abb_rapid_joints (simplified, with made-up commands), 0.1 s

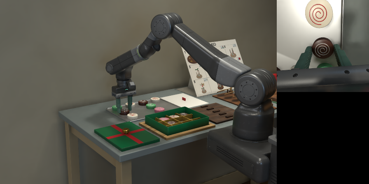R joints -26 71 47 0 62 18, 707 237 28, 0 0 -100, -12 99 0, 50. Torso joints 536. Base. Camera -1036 982 685, 87 -41 -29, -43 -90 -1
MoveAbsJ [-25.5,70.8,47.0,-0.1,62.4,18.4], v10, fine, tool0;
g_MoveTo 50.0;
Set_torso [535.8];
Set_base [0.0,0.0,0.0];

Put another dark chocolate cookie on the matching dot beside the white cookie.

MoveAbsJ [-25.5,70.2,47.0,-0.1,63.0,18.4], v30, fine, tool0;
g_MoveTo 47.5;
Set_base [-0.2,-0.1,0.0];
